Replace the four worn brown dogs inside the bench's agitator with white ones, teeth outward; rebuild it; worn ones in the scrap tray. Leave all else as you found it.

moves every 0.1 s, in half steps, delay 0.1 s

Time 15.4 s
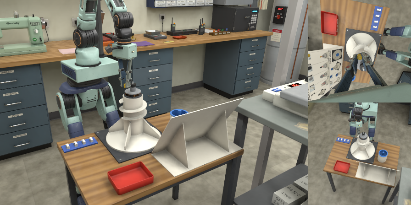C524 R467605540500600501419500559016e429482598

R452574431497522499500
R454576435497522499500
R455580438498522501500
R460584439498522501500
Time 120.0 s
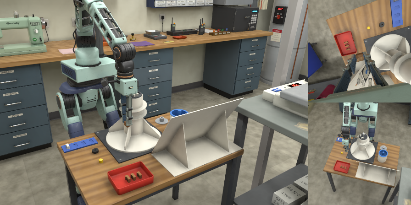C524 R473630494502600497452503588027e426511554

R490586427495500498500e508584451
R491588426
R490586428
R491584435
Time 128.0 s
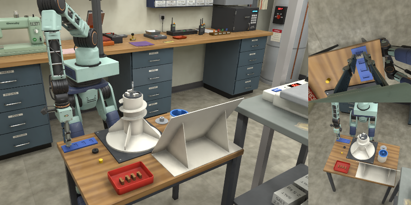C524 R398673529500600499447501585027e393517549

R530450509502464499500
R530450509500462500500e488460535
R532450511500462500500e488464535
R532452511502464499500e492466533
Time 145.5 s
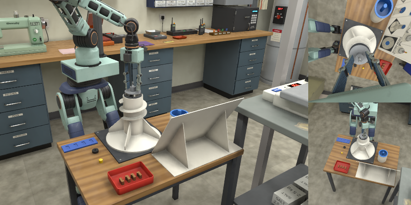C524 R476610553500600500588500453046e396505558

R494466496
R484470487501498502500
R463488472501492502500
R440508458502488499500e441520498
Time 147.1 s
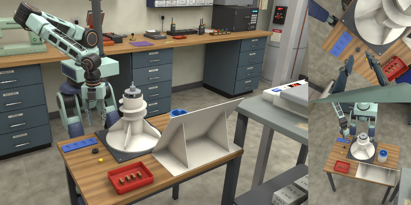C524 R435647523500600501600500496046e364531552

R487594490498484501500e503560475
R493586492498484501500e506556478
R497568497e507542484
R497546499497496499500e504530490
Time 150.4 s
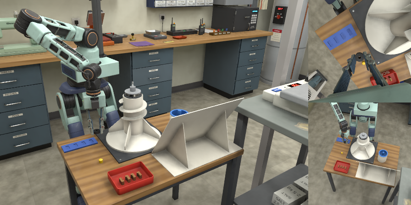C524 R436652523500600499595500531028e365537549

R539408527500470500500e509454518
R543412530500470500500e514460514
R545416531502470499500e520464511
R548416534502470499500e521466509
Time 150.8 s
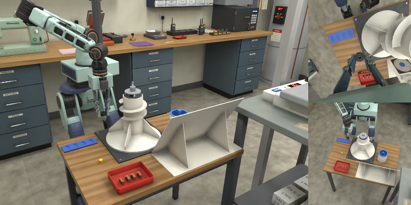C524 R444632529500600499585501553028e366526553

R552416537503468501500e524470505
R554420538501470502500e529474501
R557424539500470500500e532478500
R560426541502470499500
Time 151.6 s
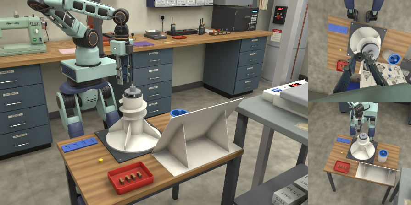C524 R467598547500600499553501585028e381514555

R539480527502488499500
R521504515
R507522506
R500528500
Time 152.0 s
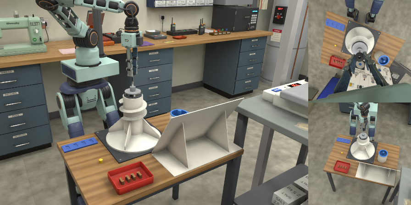C524 R476593553500600500543500590028e389512553

R499524498
R500514500
hold
hold
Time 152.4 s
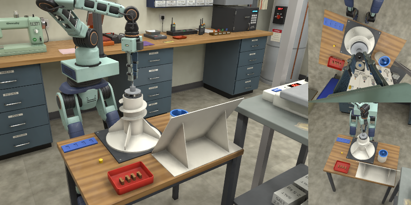C524 R476598553500600500543500590028e389513552

hold
hold
R501500497
R501504497
R499508498
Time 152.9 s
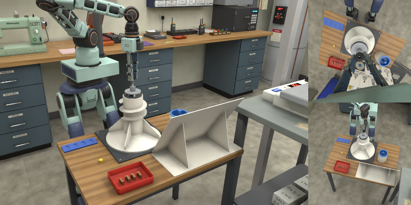C524 R476598553500600500543500590028e389513552

R500510500
R500510500
R500510500
R500510500
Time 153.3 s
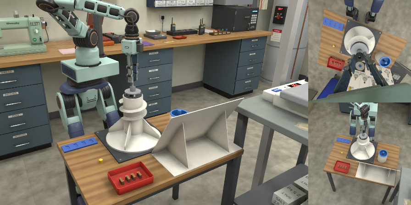C524 R476600553500600500543500590028e389514552

R500512500
R500512500
R500510500
R500510500
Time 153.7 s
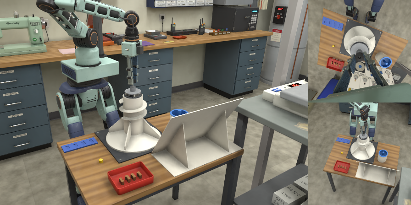C524 R476603553500600500543500590028e390515551

R500510500
R500510500
R500508500
hold
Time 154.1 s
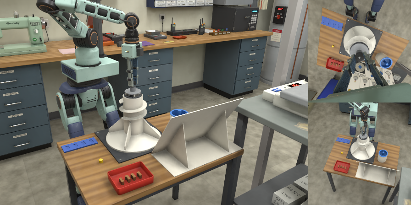C524 R476605553500600500543500590028e390515550

hold
hold
R500500500500530500500e502492506
R500500500500564500500
R498500501500588500500
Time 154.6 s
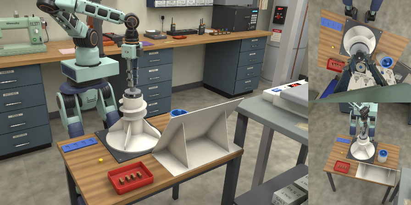C524 R476605553500600500551500586028e390515551

R498500501500602500500
R499500498500610500500e516452539
R500500500500610500500
R498498501500610500500
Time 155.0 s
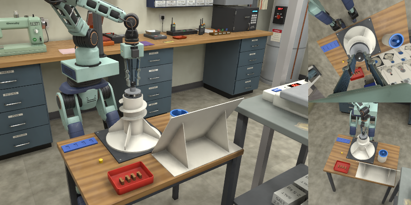C524 R476605553500600500596500529028e393505558

R498498501500608500500
R498500501500610500500e525460546
R498500501500612500500
R498500501500610500500
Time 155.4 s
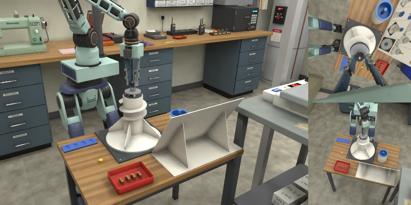C524 R476605553500600500586500449028e399495568

R498500501500608500500e531468544
R498500501500610500500
R498498501500610500500
R499498503500610500500e528482536
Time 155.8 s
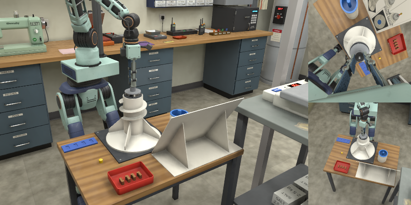C524 R476606553500600500520500402028e406488578

R500500500500608500500
R500500500500610500500
R501500502500610500500
R501500502500612500500
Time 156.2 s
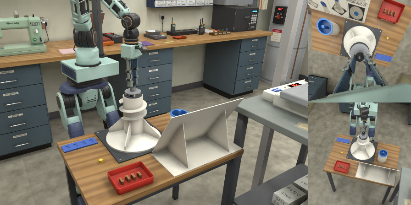C524 R476606553500600500441500419028e412484586

R500500500500610500500e516494517
R500500500500612500500
R501500502499610498500
R503500501499610498500
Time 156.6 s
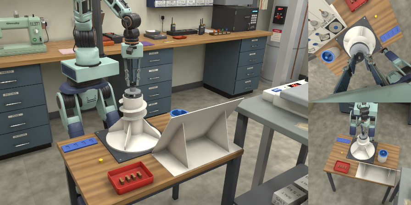C524 R476606554500600500400500490028e416483591

R502500499500612500500
R502498499502610499500
R502500499500610500500
R500500500500610500500e507498508
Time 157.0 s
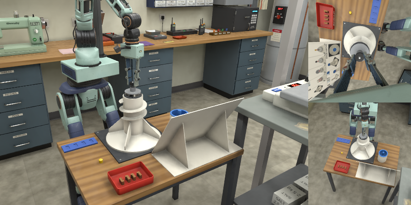C524 R476606554500600500426500567028e420482594

R500500500499610498500
R500500500499612498500
R500500500500608500500
R501500497500584500500
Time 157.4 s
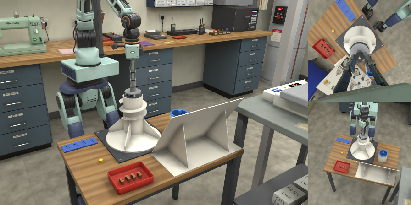C524 R476606554500600500500500600028e422481596

R499500498500560500500
R500500500500548500500
R500500500500530500500
hold
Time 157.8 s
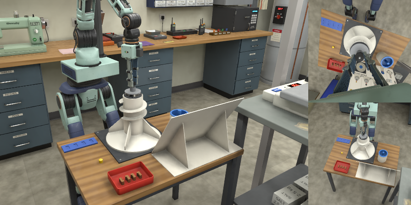C524 R476606553500600500550500587028e423481598

hold
R500500500500500500518
hold
hold
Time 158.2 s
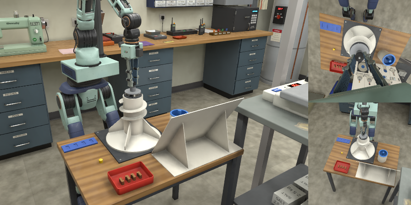C524 R476606553500600500554500584030e423481598

hold
R500500500500496500500
R500500500500472500500
R500500500500442500500
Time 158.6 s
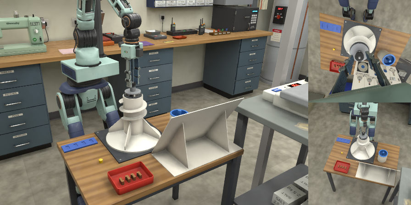C524 R477606553500600500553500585046e423481598

R500500500500416500500
R500500500500400500500
R500500500500392500500
R498500501498388501500
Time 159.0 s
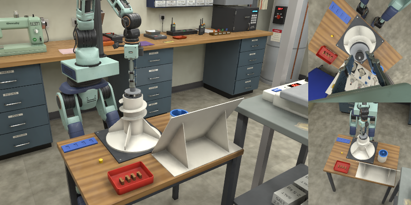C524 R477606553500600500498500600046e422481597

R498500501498390501500
R500500500501390502500
R499500498501390502500
R499500498500388500500
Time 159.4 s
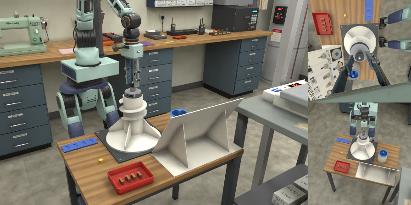C524 R476606553500600500424500565046e421482595

R500500500500388500500
R500500500500390500500
R500502500501392502500e484504483
R498500501501390502500
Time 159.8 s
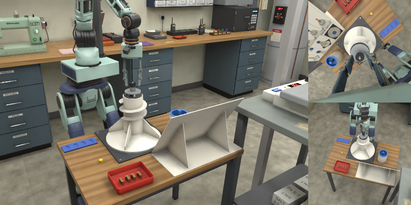C524 R476606553500600500401500487046e418482593

R500500500500390500500
R501500502500390500500
R500500500500388500500e479508476
R500500500500390500500
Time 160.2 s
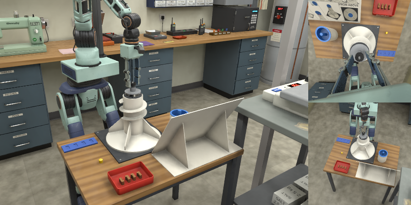C524 R476606553500600500443500418046e415483589

R500502500500390500500
R500502500500392500500e476514469
R500500500500390500500
R500500500500390500500
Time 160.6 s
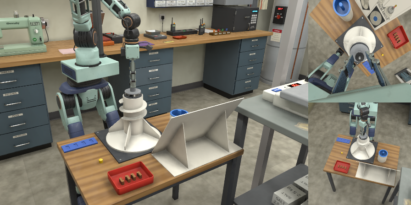C524 R476606553500600500523500403046e410486583

R500500500498392501500e471522460
R500500500498390501500
R498500501501392502500
R501502502501390502500
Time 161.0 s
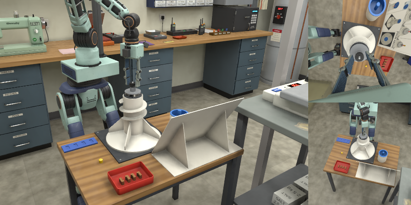C524 R476606553500600500587500451046e404490575

R500502500500388500500
R500500500500390500500e466544449
R500500500500390500500
R500502500500394500500
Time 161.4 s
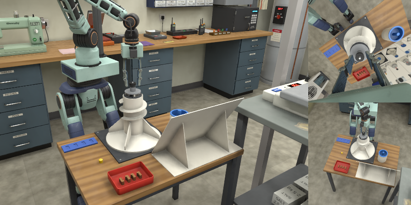C524 R476605553500600500595500532046e397498564

R501502502500410500500
R501500502500428500500
R500500500500460500500
hold
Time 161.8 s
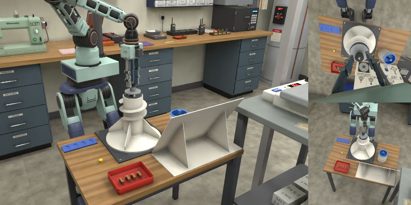C524 R476606553500600500553500585046e392507557

hold
R500500500501500502460
R500500500501500502460
R500500500500500500460
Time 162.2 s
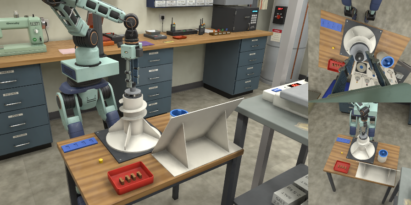C524 R476606553500600500548500588046e392507556

R500500500500500500460
hold
hold
R500500500500504500500
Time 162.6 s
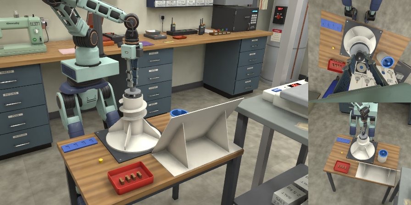C524 R476606553500600500548500588029e393508556

R500500500500528500500
R500500500500558500500
R500500500500584500500
R500500500500600500500e518460540
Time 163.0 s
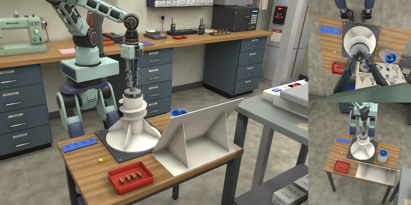C524 R476606553500600500566500575028e394505558

R500500500500608500500
R500498500500612500500
R500498500499610498500
R500498500499608498500e527464545
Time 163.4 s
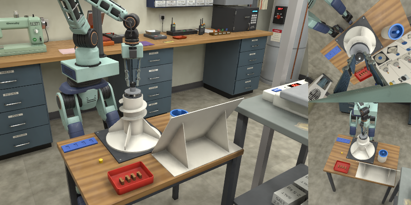C524 R476606553500600501600500505028e399495568

R500498500500610500500
R500498500500612500500
R498498501498612501500
R498498501498608501500
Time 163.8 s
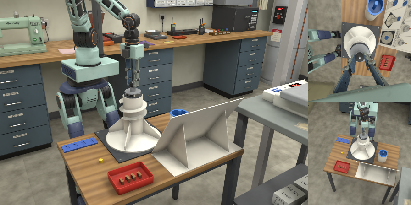C524 R476606553500600501571500430028e406488578

R498498501500610500500e522484534
R498498501500612500500
R498498501498612501500
R498498501498610501500
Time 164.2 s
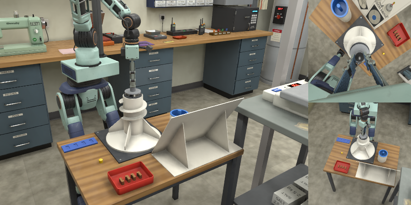C524 R476606553500600501496501400028e412485585

R498496501499610498500
R498496501500610500500e513494521
R500496500500608500500
R500496500500612500500
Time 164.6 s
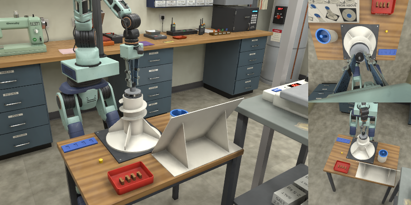C524 R476606553500600500424500435028e416483590

R500496500500610500500
R500496500500610500500
R500496500500608500500
R500496500500610500500
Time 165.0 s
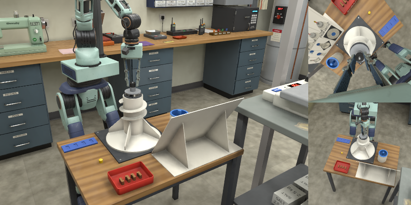C524 R476606553500600500401500514028e419482594

R500496500499610498500e506496509
R500496500499610498500
R500496500499612498500
R500496500499610498500
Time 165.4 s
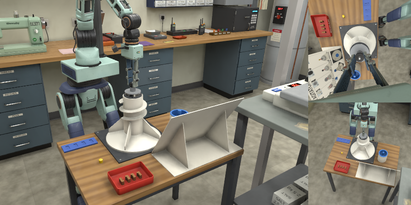C524 R476606553500600500443500582028e422482595

R501496502499610498500
R501496502499608498500
R501496502499592498500
R500496500499572498500
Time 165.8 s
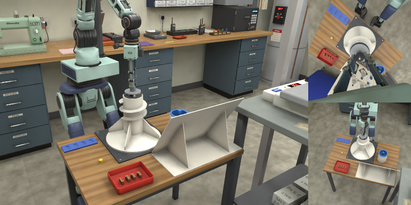C524 R476606553500600501522500597028e424481598

R500496500500542500500
hold
hold
hold
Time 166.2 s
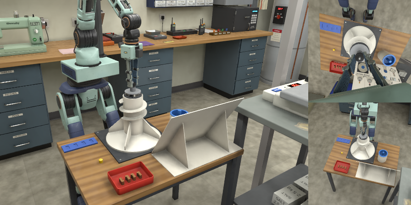C524 R476606553500600501554500584028e425481599

hold
R500494500
R500492500
hold
hold
R498500501
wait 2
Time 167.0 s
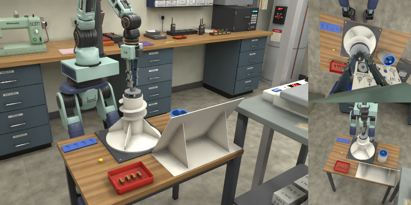C524 R476606553500600500553500585028e425481599

hold
R500500500500500500517
hold
hold
hold
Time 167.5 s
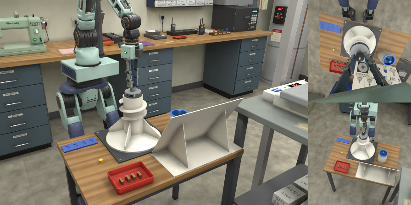C524 R476606553500600500553500585035e425481599

hold
hold
R500498500500490500500
R500494500500464500500
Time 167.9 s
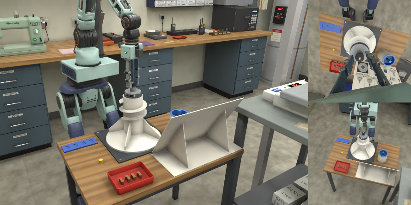C524 R476606553500600500553500585046e425481599

R500494500498436501500
R500496500498410501500
R500498500500394500500
R500500500500390500500
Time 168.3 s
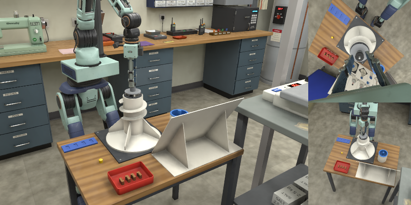C524 R476605554500600500501500600046e423481599

R500500500500392500500
R500500500501390502500
R500500500501388502500e490502485
R500502500500390500500
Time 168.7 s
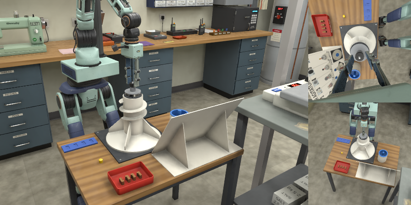C524 R476605553500600500427500568046e422481597

R500500500500390500500
R500500500500390500500
R500500500500390500500
R498500501499388503500e485504484
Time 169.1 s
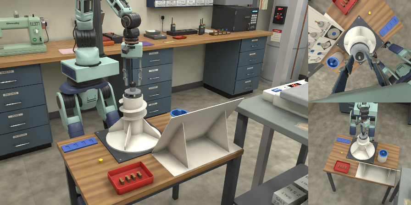C524 R476605553500600500400500492046e420482595

R500500500499388503500
R499500498500390500500
R499500498500390500500
R500500500500390500500
